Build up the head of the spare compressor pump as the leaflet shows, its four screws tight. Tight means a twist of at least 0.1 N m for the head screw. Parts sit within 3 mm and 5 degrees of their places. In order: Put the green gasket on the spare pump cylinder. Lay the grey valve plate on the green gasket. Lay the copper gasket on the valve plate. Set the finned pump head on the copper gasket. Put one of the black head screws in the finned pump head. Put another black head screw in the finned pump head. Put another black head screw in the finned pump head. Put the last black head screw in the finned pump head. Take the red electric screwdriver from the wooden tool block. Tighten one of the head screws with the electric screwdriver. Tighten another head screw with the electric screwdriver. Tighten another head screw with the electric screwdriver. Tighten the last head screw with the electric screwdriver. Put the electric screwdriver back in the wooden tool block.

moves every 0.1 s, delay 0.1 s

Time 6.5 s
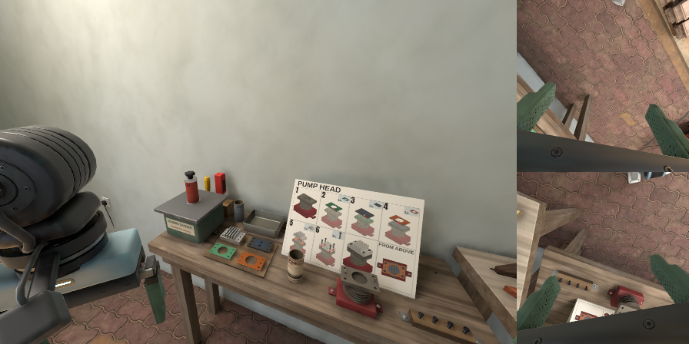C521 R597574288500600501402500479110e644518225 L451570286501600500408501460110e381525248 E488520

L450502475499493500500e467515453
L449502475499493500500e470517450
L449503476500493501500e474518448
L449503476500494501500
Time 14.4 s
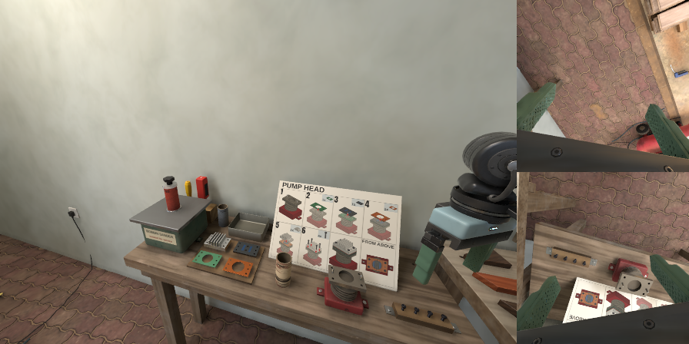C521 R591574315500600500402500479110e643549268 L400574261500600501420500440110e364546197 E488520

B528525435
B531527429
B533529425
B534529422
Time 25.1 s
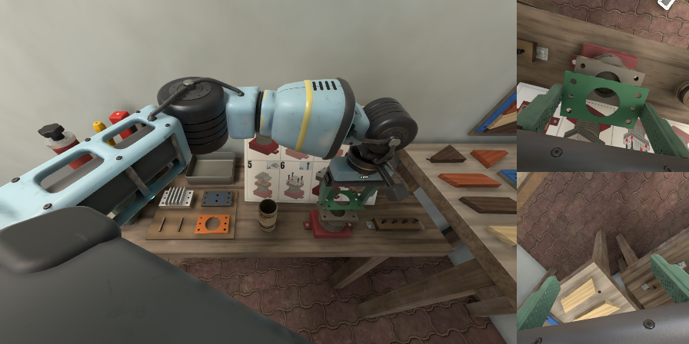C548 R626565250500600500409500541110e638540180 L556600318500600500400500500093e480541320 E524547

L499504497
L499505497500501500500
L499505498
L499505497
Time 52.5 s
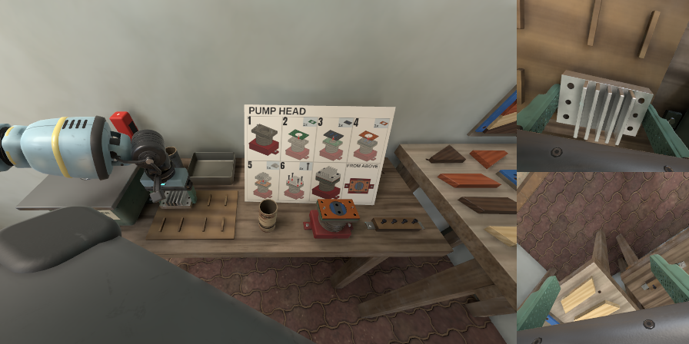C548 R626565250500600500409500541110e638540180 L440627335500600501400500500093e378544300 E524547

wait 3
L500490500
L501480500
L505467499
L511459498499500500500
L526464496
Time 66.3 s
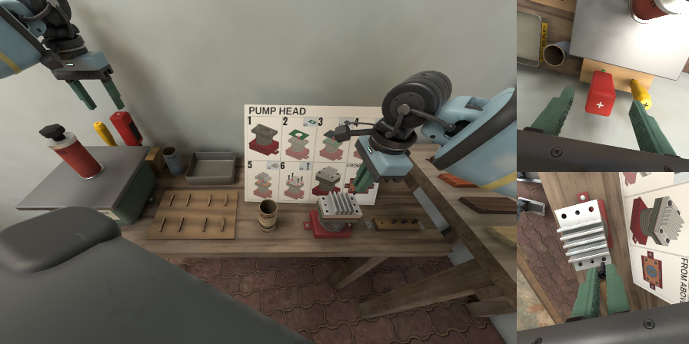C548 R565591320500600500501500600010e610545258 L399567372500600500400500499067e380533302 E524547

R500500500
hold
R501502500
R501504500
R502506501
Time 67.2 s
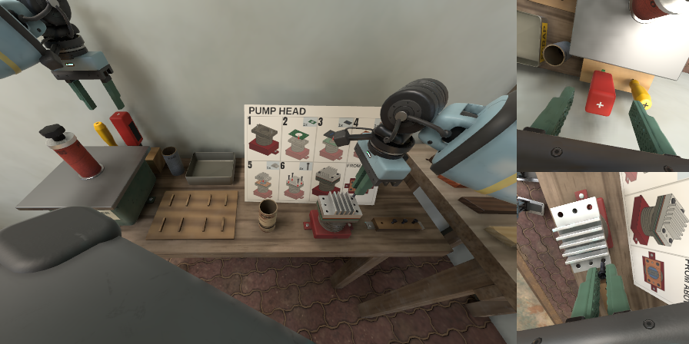C548 R566594320500600500501500600010e610547257 L399567372500600500400500499067e380533301 E524547

R500506501
R500506500
R500505500
R500505500
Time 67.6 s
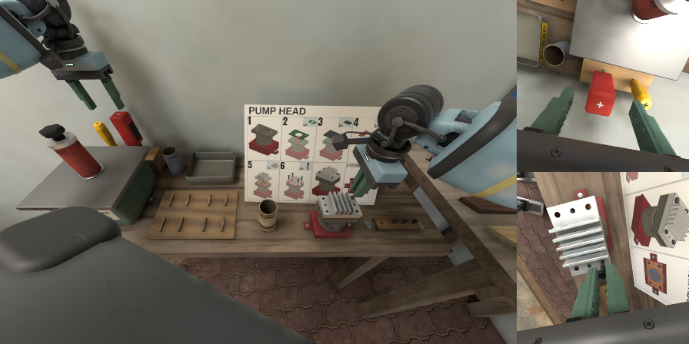C548 R566596320500600500501500600010e610548257 L399567372500600500400500499067e380533301 E524547

R500505500
R500506500
R500505500
R500505500
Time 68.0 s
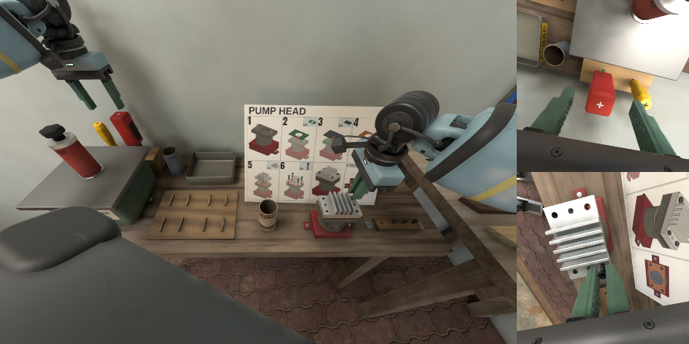C548 R566598320500600500501500600010e610549257 L399567372500600500400500499067e380533301 E524547

R500505500
R500506500
R500506500
R500505500
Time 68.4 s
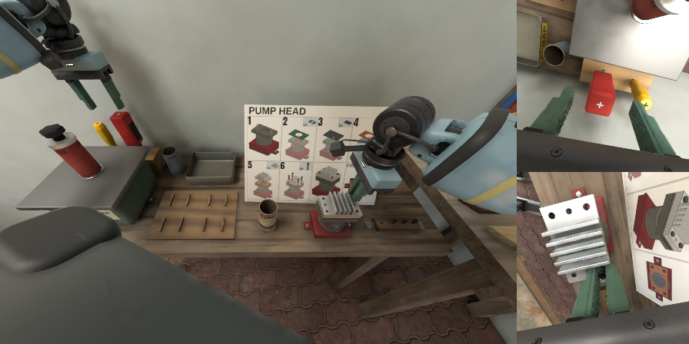C548 R566601320500600500501500600010e610550257 L399567372500600500400500499067e380533301 E524547

R500504500
R500503500
hold
hold
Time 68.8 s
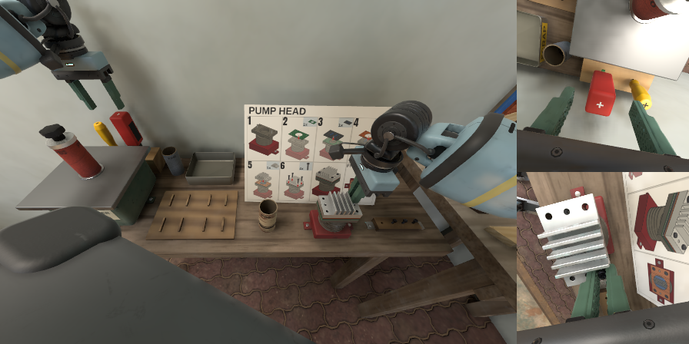C548 R566602320500600500501500600010e610551257 L399567372500600500400500499067e380533301 E524547

R500500500500500500512
hold
hold
hold
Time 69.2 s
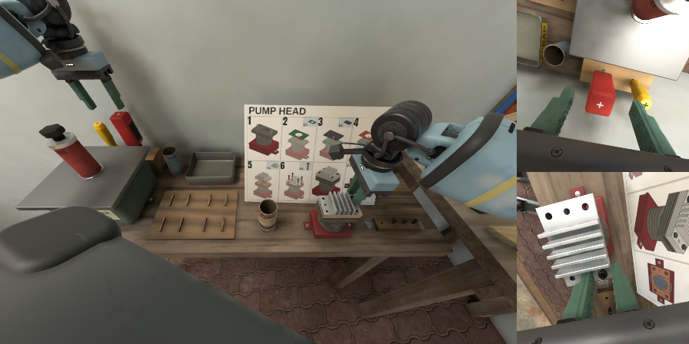C548 R566602320500600500501500600022e610551257 L399567372500600500400500499067e380533301 E524547

R500495500
R500488500
R503483498
R510484494
R520490489500500500503
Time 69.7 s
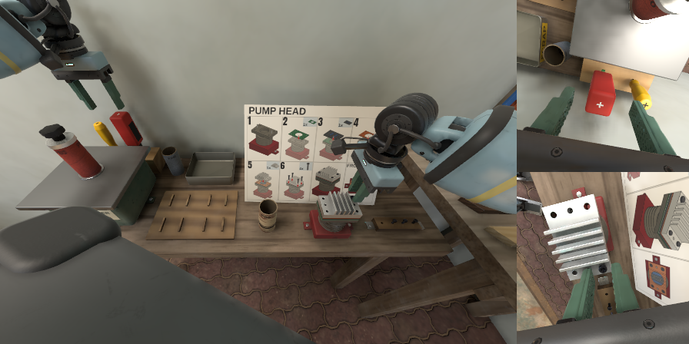C548 R568596319500600500501500600022e612548256 L399567372500600500400500499067e380533301 E524547

R530498485
R538507486
R543515491
R544522497
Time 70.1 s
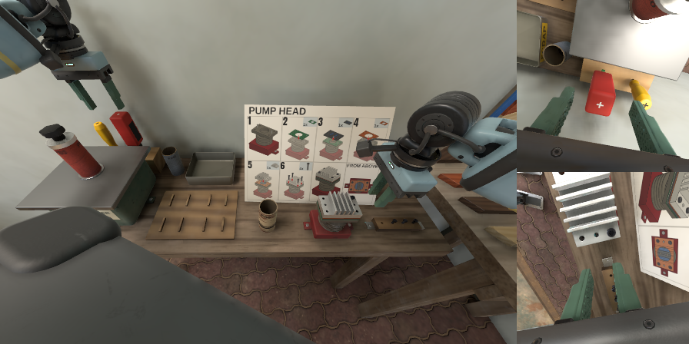C548 R581597314500600501501499600025e621550246 L399567372500600500400500499067e380533302 E524547

R543526502
R538528505
R531530505e503509494
R521527503e501509497
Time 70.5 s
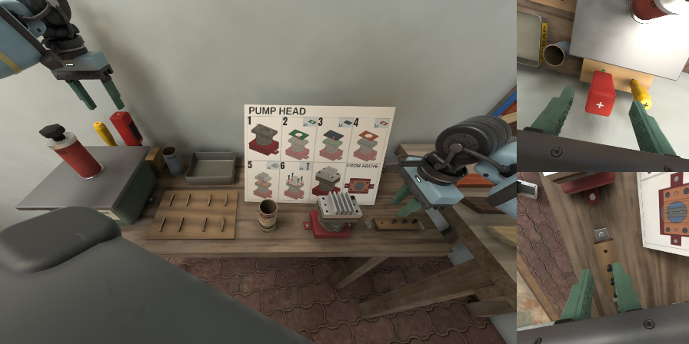C548 R598609315500600500501500600025e624554242 L399567372500600500400500499067e380533301 E524547

R511521502e500507498
R503514501
R500506500
hold
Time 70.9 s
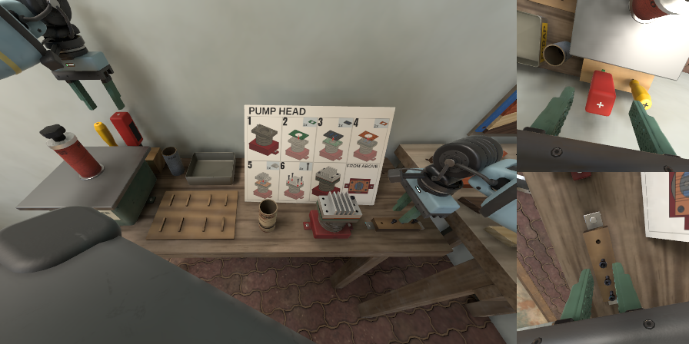C548 R602617315500600500501500600025e624557241 L399567372500600500400500499067e380533301 E524547

hold
hold
R501505500
R502511500
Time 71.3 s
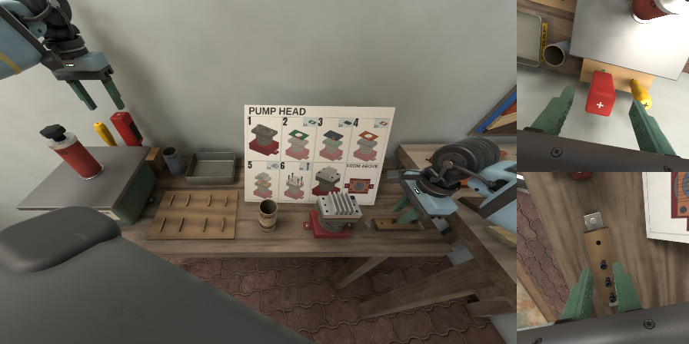C548 R603619315500600500501500600025e624557241 L399567372500600500400500499067e380533302 E524547

R502514500
R502513500500500500497
R501512500
R500510500
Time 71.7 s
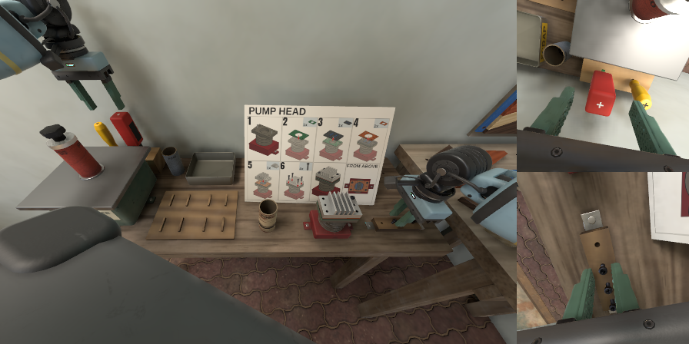C548 R603624315500600500501500600022e623560241 L399567372500600500400500499067e380533302 E524547

hold
R500502500
R500500500500500500478
hold
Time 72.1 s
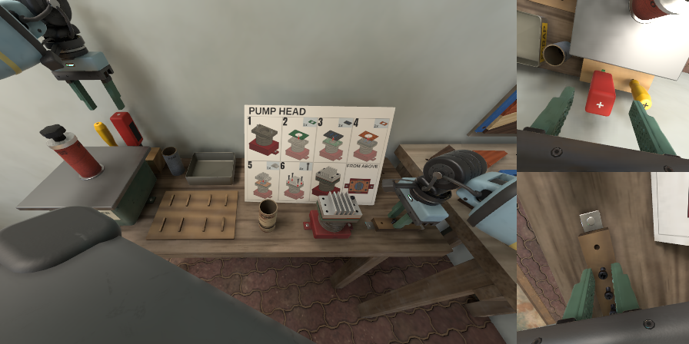C548 R603625315500600500501500600010e623560241 L399567372500600500400500499067e380533302 E524547

hold
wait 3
R500492500
R499482500
R498471500
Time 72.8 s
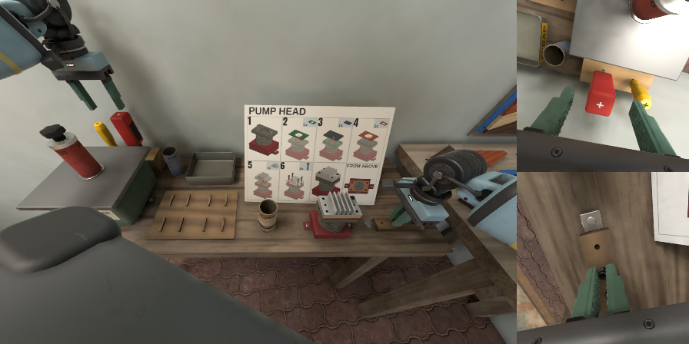C548 R603623315500600500501500600010e623559241 L399567372500600500400500499067e380533301 E524547

R494464499
R483461498
R472464496
R462469496
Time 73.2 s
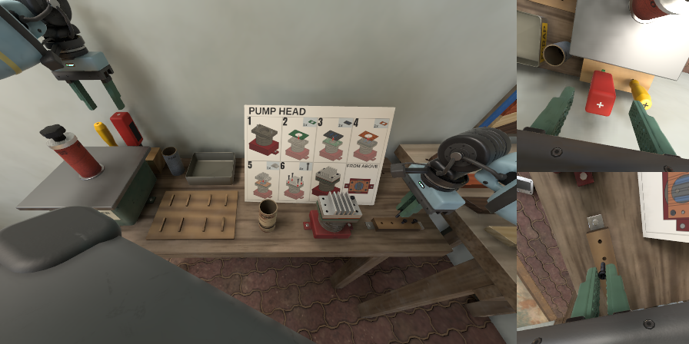C548 R598608315500600500501500600010e623552242 L399567372500600500400500499067e380533302 E524547

R458472495
R456473495
R457474495
R459482495
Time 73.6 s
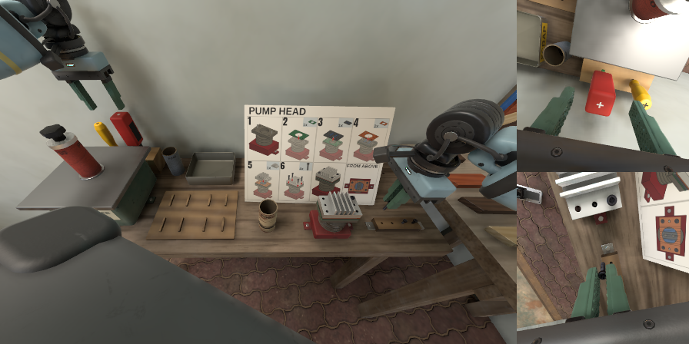C548 R578594313500600500501500600010e619547248 L399567372500600500400500499067e380533302 E524547

R464489495
R475497495
R486502497
R494504499
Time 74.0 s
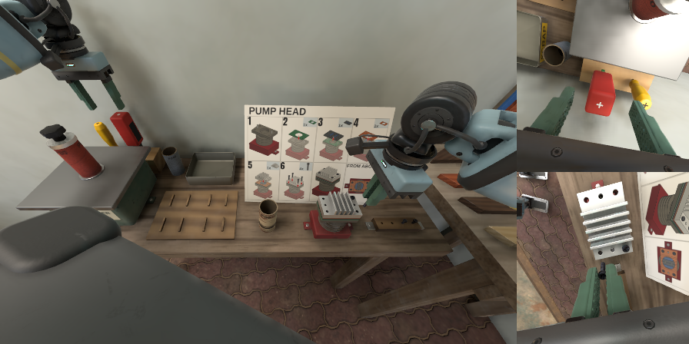C548 R567591311500600500501500600010e616547252 L399567372500600500400500499067e380533302 E524547

R498502500
hold
hold
R501501500
R501503500
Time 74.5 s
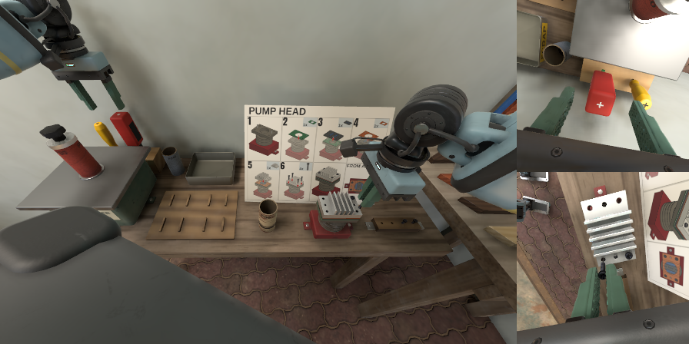C548 R566592311500600500501500600010e615547252 L399567372500600500400500499067e380533302 E524547

R501505500
R500506500
R500506500
R500505500e501499499
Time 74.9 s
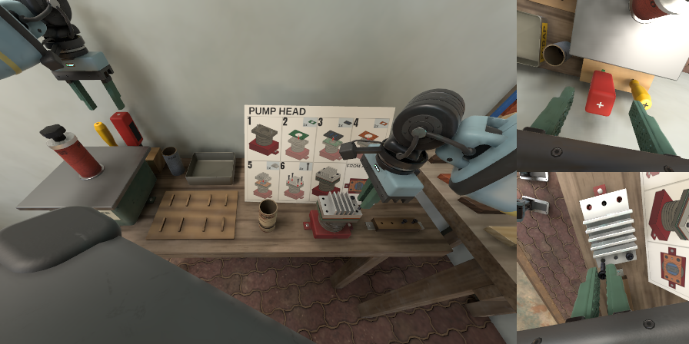C548 R566594311500600500501500600010e615548252 L399567372500600500400500499067e380533302 E524547

R501505500
R501505501
R500506500
R500505500
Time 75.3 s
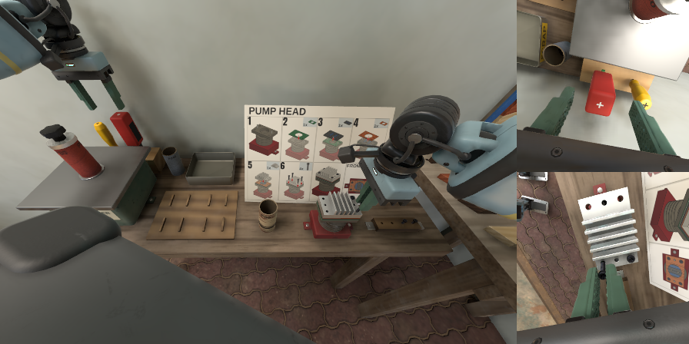C548 R566596311500600500501500600010e616548252 L399567372500600500400500499067e380533302 E524547

R500505500
R500506500
R500506500
R500505500
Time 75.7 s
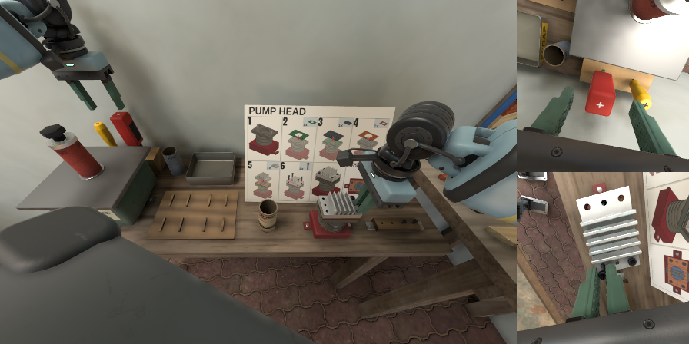C548 R566599311500600500501500600010e616550252 L399567372500600500400500499067e380533302 E524547

R500505500
R500506500
R500506500
R500505500
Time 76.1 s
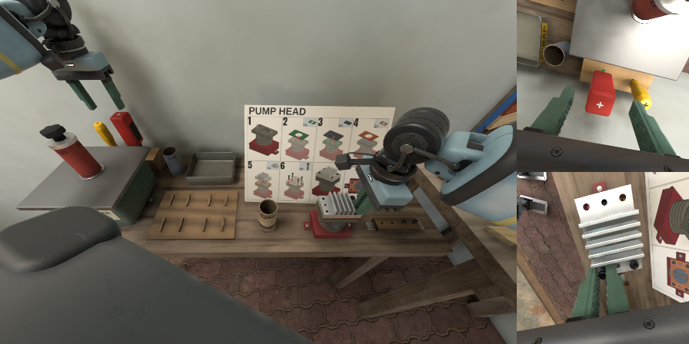C548 R566601311500600500501500600010e616551252 L399567372500600500400500499067e380533302 E524547

R500503500
R500502500
hold
hold
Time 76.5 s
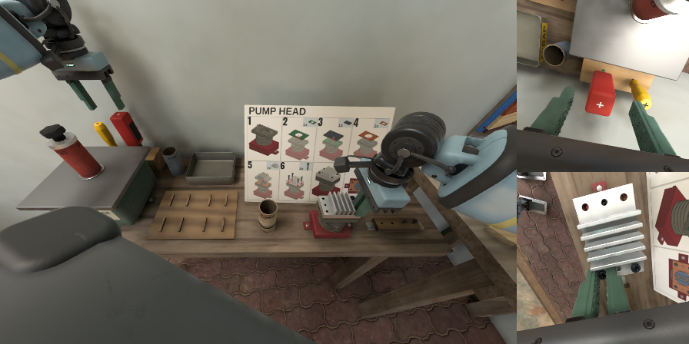C548 R566602311500600500501500600010e616551252 L399567372500600500400500499067e380533302 E524547

R500500500500500500512
hold
hold
hold
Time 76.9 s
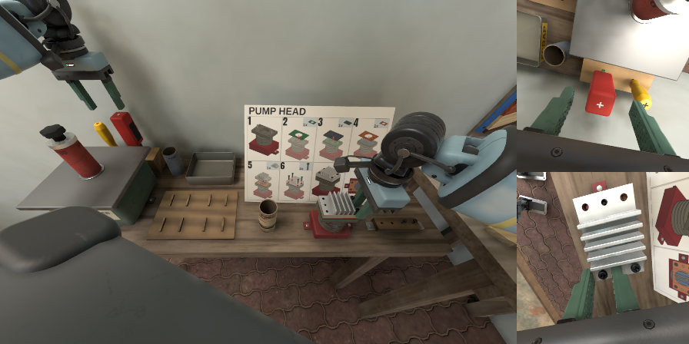C548 R566602311500600500501500600022e616551252 L399567372500600500400500499067e380533302 E524547

R500495500
R500486500
R505482503
R512484507
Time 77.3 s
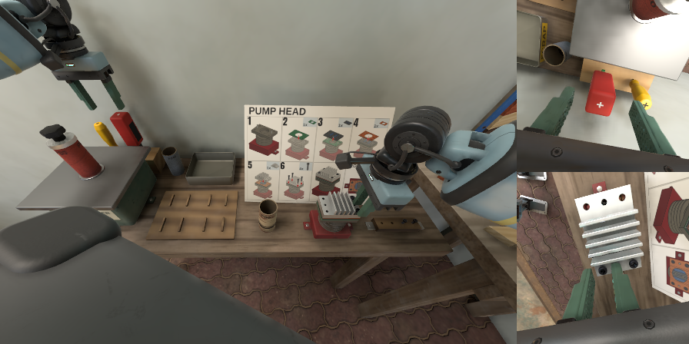C548 R567598312500600500501500600022e616549252 L399567372500600500400500499067e380533302 E524547

R525492511500500500504
R537499516
R545509514
R549517508
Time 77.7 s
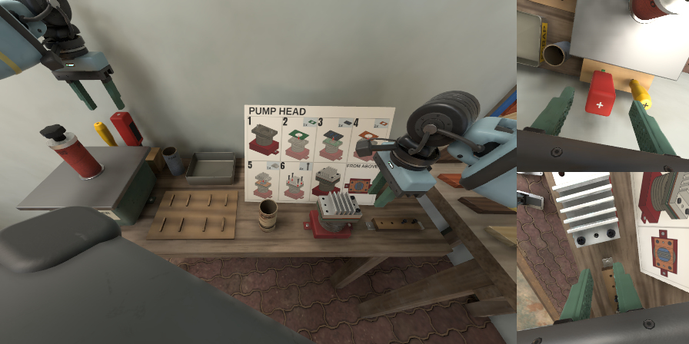C548 R584598317500600500501500600026e618548249 L399567372500600500400500499067e380533301 E524547

R551522501
R550524497
R546526496
R539527497500501500500
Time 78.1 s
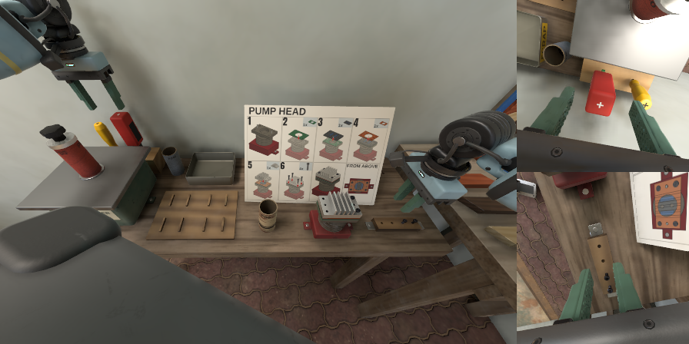C548 R602607316500600500501500600026e624553242 L399567372500600500400500499067e380533302 E524547

R527525498
R514522499
R504515500
R500507500
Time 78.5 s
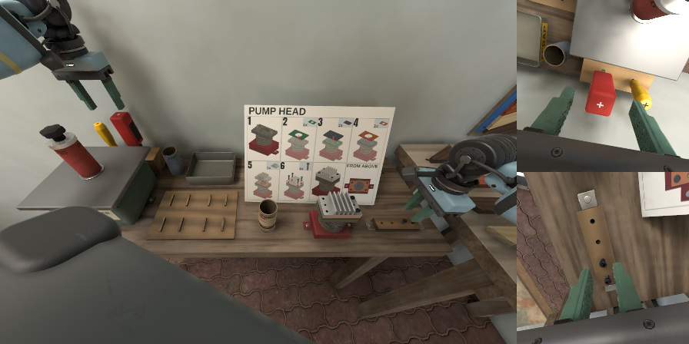C548 R610617315500600500502500600026e625557240 L399567372500600500400500499067e380533301 E524547

hold
hold
R501505500
R502511500500500500497
R502515499
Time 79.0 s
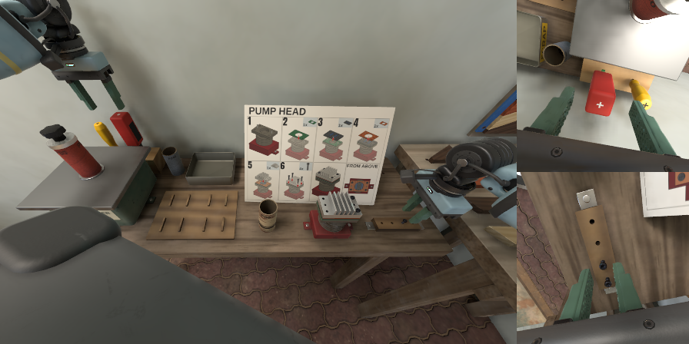C548 R610618315500600500502500600026e625558240 L399567372500600500400500499067e380533302 E524547

R502514499
R501512500
R500509501
R499506500
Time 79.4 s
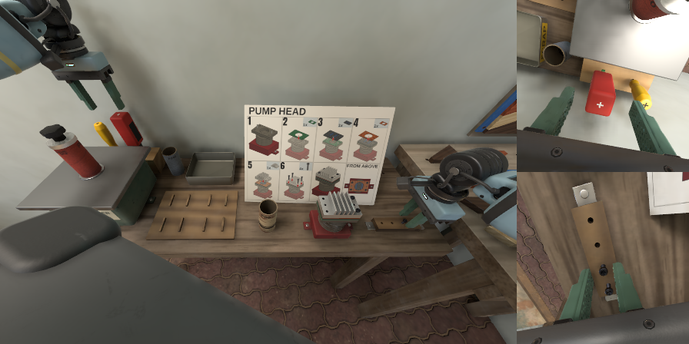C548 R611624315500600500502500600026e624560240 L399567372500600500400500499067e380533302 E524547

hold
hold
R501500500501500500477
hold
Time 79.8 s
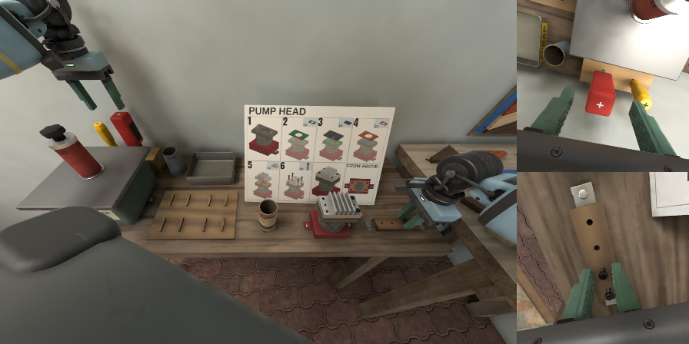C548 R611625315500600500502500600010e624561239 L399567372500600500400500499067e380533301 E524547

R500500500
hold
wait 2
R500491500
R499480500
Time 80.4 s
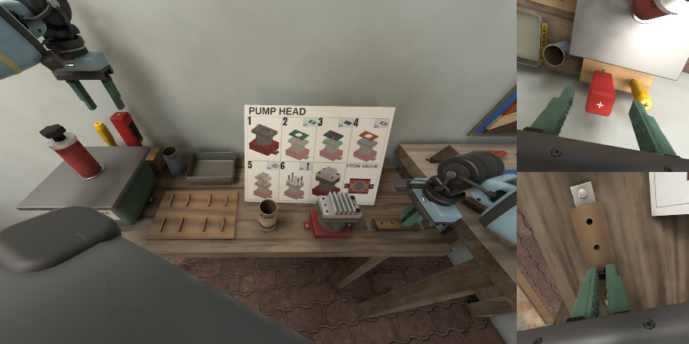C548 R611624315500600501502499600010e624560239 L399567372500600500400500499067e380533301 E524547

R497468500
R492462499499500500500e502480502
R480462498
R467466497
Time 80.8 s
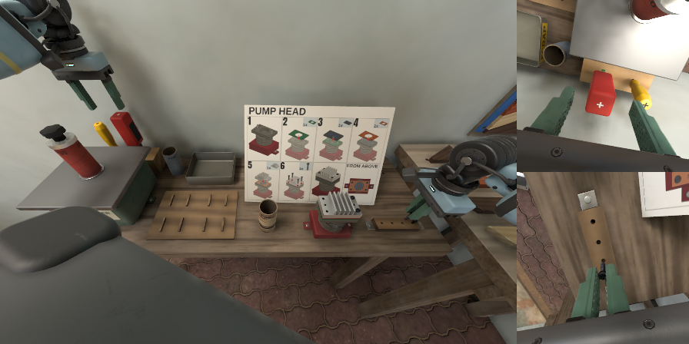C548 R608611315500600500502500600010e625553240 L399567372500600500400500499067e380533302 E524547

R457470496
R453472496
R452474495
R453476495
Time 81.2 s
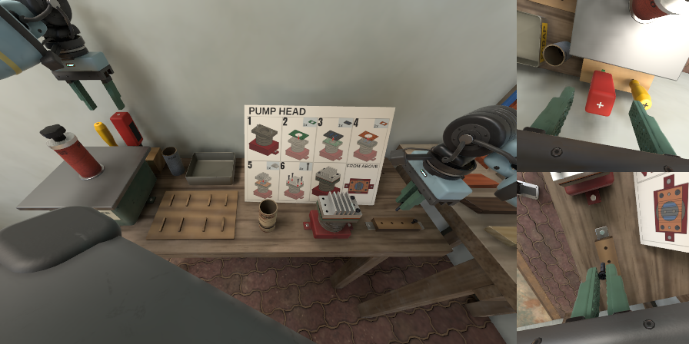C548 R590598314500600500502500600010e622548245 L399567372500600500400500499067e380533302 E524547

R451479496
R448484497
R446491497499499500500
R447495497
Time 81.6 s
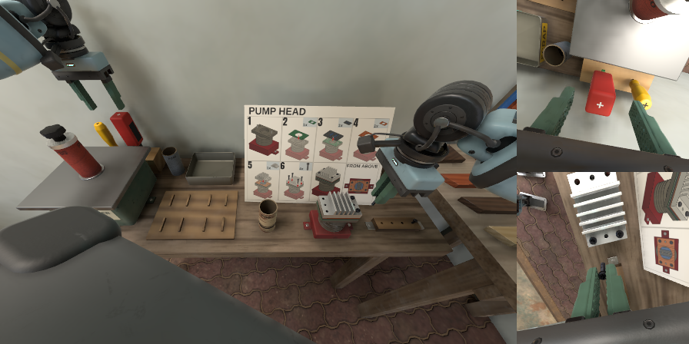C548 R568590312500600500502500600010e614545253 L399567372500600500400500499067e380533302 E524547

R453498497500500500500
R462501498e480497516
R476507499e487499510
R487510500
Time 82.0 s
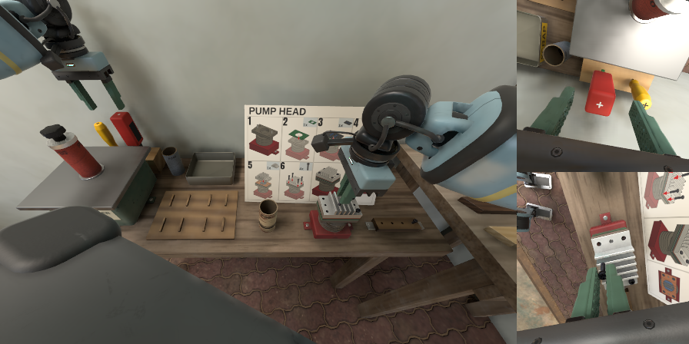C548 R550590312501600500501500600010e606545261 L399567373500600500400500499067e380533302 E524547

R495508500
hold
hold
hold
